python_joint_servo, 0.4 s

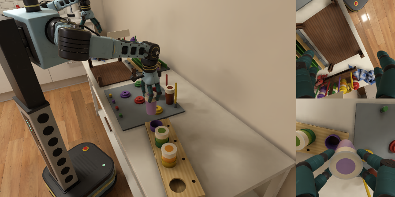R joints 70 120 -89 119 91 -71 -69, 255 -521 198, 0 1 -100, 38 93 1, 39, tips 19 -27 130, 19 28 131, -19 29 131, -19 -28 131. L joints 87 51 -71 111 -88 107 -172, 443 198 347, 4 3 -100, -62 78 0, 112, tips 19 66 131, 19 -66 131, -19 -66 131, -19 66 131. Torso joints 753. Base. Camera -314 -1065 707, 59 59 -55, 68 -73 -5
right.servo_j([1.230, 2.087, -1.561, 2.069, 1.593, -1.234, -1.203])
right.gripper.move(0.039)
right.move_thumb(0.019, -0.027, 0.130)
right.move_index(0.019, 0.028, 0.131)
right.move_middle(-0.019, 0.029, 0.131)
right.move_ring(-0.019, -0.028, 0.131)
left.servo_j([1.522, 0.887, -1.241, 1.933, -1.544, 1.861, -3.004])
left.gripper.move(0.112)
left.move_thumb(0.019, 0.066, 0.131)
left.move_index(0.019, -0.066, 0.131)
left.move_middle(-0.019, -0.066, 0.131)
left.move_ring(-0.019, 0.066, 0.131)
torso.move(0.753)
base.move(0.000, 0.000, 0.000)

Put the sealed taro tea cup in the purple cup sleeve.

right.servo_j([1.210, 2.095, -1.621, 1.930, 1.616, -1.167, -1.359])
right.gripper.move(0.024)
right.move_thumb(0.018, -0.013, 0.127)
right.move_index(0.019, 0.004, 0.123)
right.move_middle(-0.019, 0.005, 0.123)
right.move_ring(-0.019, -0.004, 0.123)
left.servo_j([1.522, 0.888, -1.241, 1.933, -1.545, 1.860, -3.005])
